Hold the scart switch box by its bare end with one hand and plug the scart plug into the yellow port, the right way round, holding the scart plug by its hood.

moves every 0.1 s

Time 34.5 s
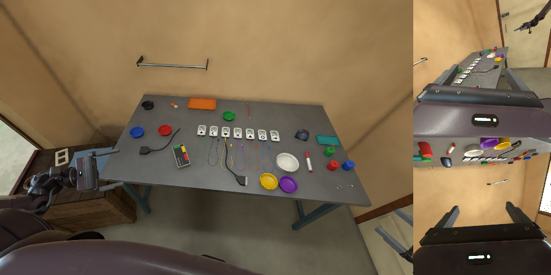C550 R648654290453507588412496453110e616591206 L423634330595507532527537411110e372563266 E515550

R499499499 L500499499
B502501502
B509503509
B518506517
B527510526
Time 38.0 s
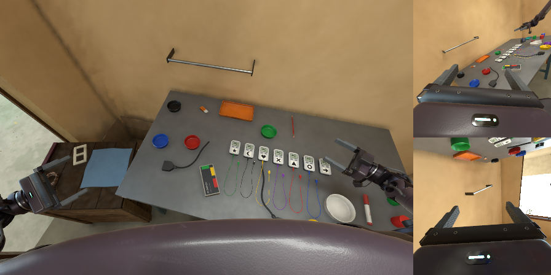C558 R618651341425507566434496425110e617588251 L393632298577507563557537427110e368560221 E494558

hold
hold
hold
hold
hold
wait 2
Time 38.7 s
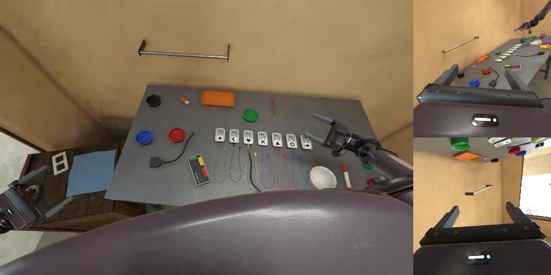C560 R606651353419507558442496419110e615588264 L387631288570507571564537433110e370560209 E488560

R495503492497499496462 L511505502497496502482
R490507485494497492500 L523510506494492504500
R488509480493496489500 L530514506493489505500
R487511478493496488500 L532516506492488506500
R485512476492495487500 L535518506489487506500
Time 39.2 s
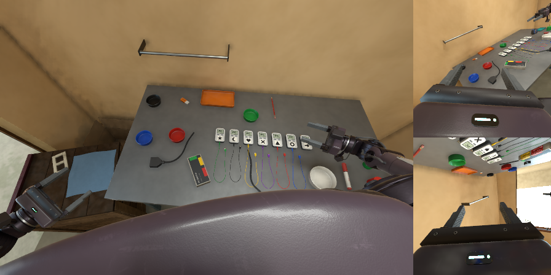C560 R601655346419525552445496416074e621577259 L399637291558519579571536439092e368550215 E488560

R484512476491495486500 L536518507488487506500
R484512475491495485500 L536519507488487505500
R484512474491495485500 L536518507489486504500
R484511474492495485500 L536518506489486504500
R484511473492495485500 L536518506488486503500
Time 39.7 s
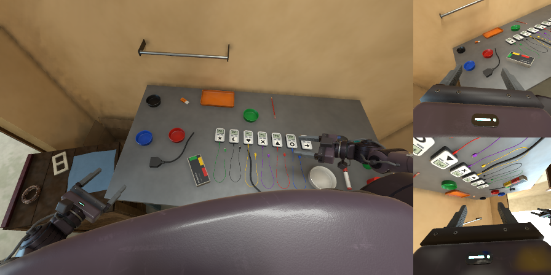C560 R593662333426555538452496412072e625556265 L419647296534541585582531452092e368553212 E488560

R484511473493494485500 L536518506487486502500
R485511475493494485500 L536518506488486502500
R486511475493495485500 L537518505488487501500
R486510475493496485500 L537517504488487500500
R488510476494496486500 L533516504489488500500
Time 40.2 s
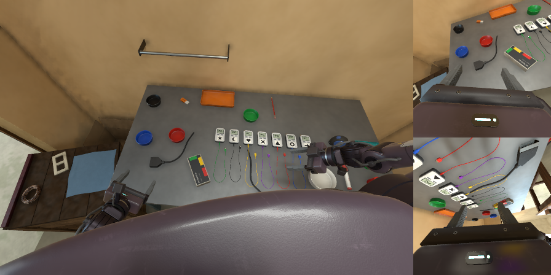C560 R584669319442578523459497409072e620540280 L440658299510561579592524469092e382583197 E488560

R489508479495496487500 L530514504490489499500e534548501
R489507480495495488500e496493506 L529513503490489499500e520539527
R489508480495495487500 L530514503490489499500e511534548
R488509479496496486500e499500502 L531515504490489498500e513532556
R487509477496496485500e504508494 L534516504489488497500e523532556
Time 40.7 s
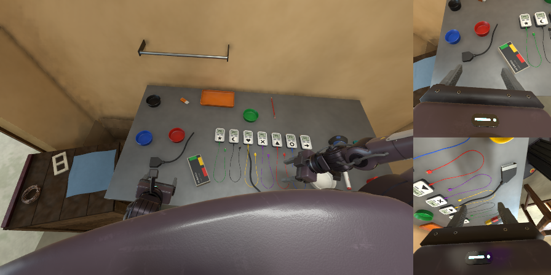C560 R578674308462592511466498406072e618537284 L457666302496575567597518485092e394605213 E488560

R487509476495496485500e510517485 L536516503489487497500e533530552
R491506481496496488500e510520482 L530512501491490498500e529520539
R494503486498497492500e509520482 L521508500494493498500e519511526
R493502489499498494500e510525475 L515506500495495498500e514507519
R495502490499499493500e512535462 L513505500496495498500e513505517
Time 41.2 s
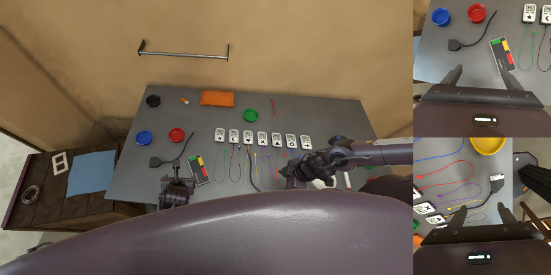C560 R573678299481598504472498404072e623548273 L471672303490584553599513500092e407615233 E488560

R497502491498499493500e510549444 L512505500496495498500e513504515
R495503487497498492500e501556446 L519508501495494497500e517506516
R491506478497496488500 L530513502492490496500e528509517
R488509477497495485500 L536516504490487495500e537512510
R488512479497495483500 L536518505490487493500e542513498
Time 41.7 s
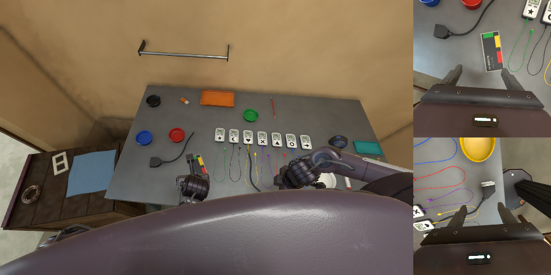C560 R570681291501600499476499403072e622574253 L485678306487591541599507515092e420619242 E488560

R491516483497496484500 L529521504491488493500
R497522489498496487500 L517526502492489494500
R502525493499497490500 L506528500494491495500
R504523496499498492500 L501525500496494496500
R503516498499499494500 L499517500498496497500
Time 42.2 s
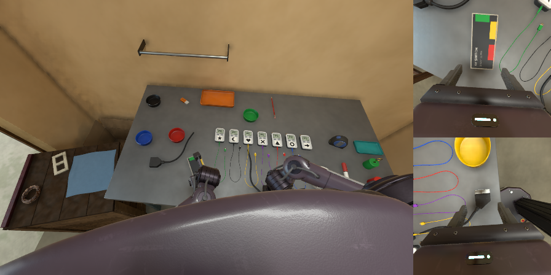C560 R569693286523597496483500401072e612593251 L494692307490596525594501533092e438623233 E488560

R501507499 L499508499
hold
R500499498 L499499499
hold
hold
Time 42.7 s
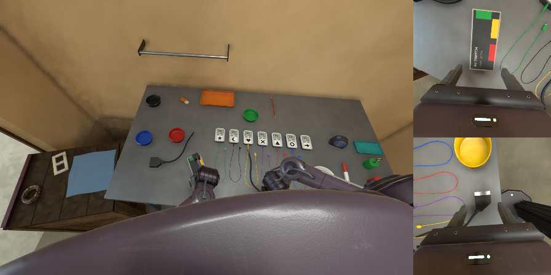C560 R569695286526597495483500401072e611595251 L494694307491597524594500534092e440623231 E488560

hold
R499499499 L499499498
R499499498
hold
L499499499
hold
R499500499 L499500499
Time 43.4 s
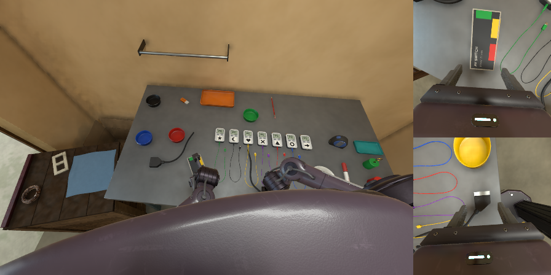C560 R569695286526597496483500401072e611595251 L494694307491597524594500534092e440623231 E488560

R500508499 L499509500
R502518498 L498519501
R504523498 L499523502
R504523499 L499523502e514499497
R502519499 L499519501
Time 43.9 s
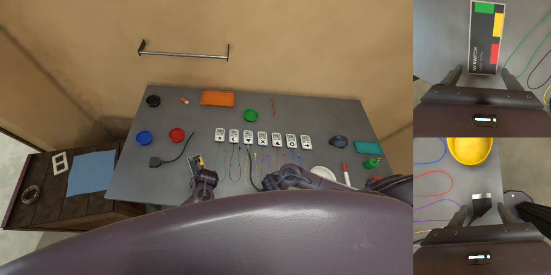C560 R571704285526597495483500401072e610596253 L493704308491597524594500534092e445624230 E488560

R501514498 L499514500
R500507498 L499507500500501499500
hold
hold
hold
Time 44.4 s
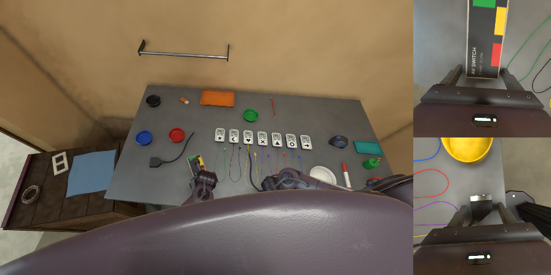C560 R571708285526597495483500401072e609596253 L493708308492597524594500533092e446623230 E488560

R500499499501500500460 L499499499500500500460
R500499499501500500460 L499499499500500500460
R500499499500500500460 L499499499500500500460
hold
R499499499500500500460 L499500499501500500460
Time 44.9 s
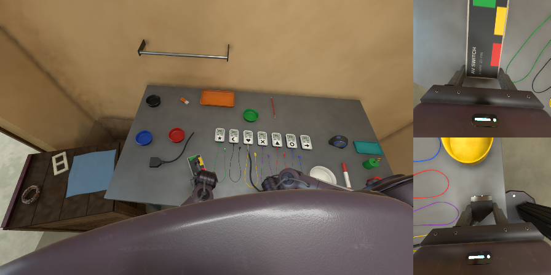C560 R571708285525597496483500401046e610596253 L493708308492597524594500533070e446623230 E488560

R499499499500500500460 L500500499501500500460
R499499498500500500490 L500499499500500500490
R501494491500500500490 L500498499500500500490
R503486481500500500490 L499495500500500500490
R504474477 L499493499
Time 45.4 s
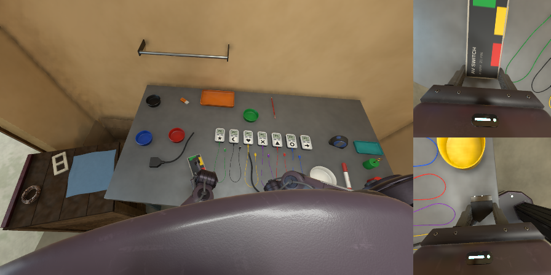C560 R572704280525597496483500401046e612593252 L493707308491597524594500534070e446623230 E488560

R504464477 L500492499
R499457487500503500500 L500491498501500500500
R492455499500506500500 L499490499
R485468509499511499500 L499490500
R479487514499516499500e479533509 L499490500
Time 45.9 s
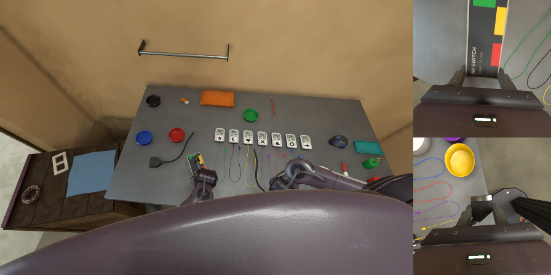C560 R568685278524597493471500404046e616588252 L493702309492597524594500534070e444624230 E488560

R477497514500517499500e481524529 L499490499
R478499513500515500500e488507545 L499491499
R479499512500515500500e491496550 L500490499
R478499513500517500500e488494548 L500489499
R476499514500519500500e485495543 L498487499501499500500
